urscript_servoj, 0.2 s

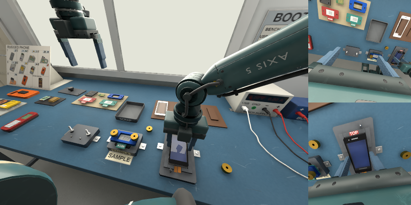R joints 144 5 -130 115 -39 50 70, 333 -14 34, 0 1 -100, 2 -100 -1, 57. L joints -20 137 39 85 133 -101 24, 419 327 258, 0 0 -100, 0 -100 0, 110. Torso joints 252. Base. Head 13 35. Camera 115 21 348, 80 19 -57, 23 -97 0
servoj([2.5220, 0.0786, -2.2666, 2.0147, -0.6877, 0.8695, 1.2150]) # right
rq_move(122) # right
servoj([-0.3493, 2.3954, 0.6729, 1.4757, 2.3285, -1.7667, 0.4113]) # left
rq_move(0) # left
set_torso([0.252])
set_base([0.000, 0.000, 0.0000])
set_head([0.2355, 0.6062])

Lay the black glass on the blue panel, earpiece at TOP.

servoj([2.5115, 0.0683, -2.2763, 2.0194, -0.6979, 0.8493, 1.2220]) # right
rq_move(129) # right
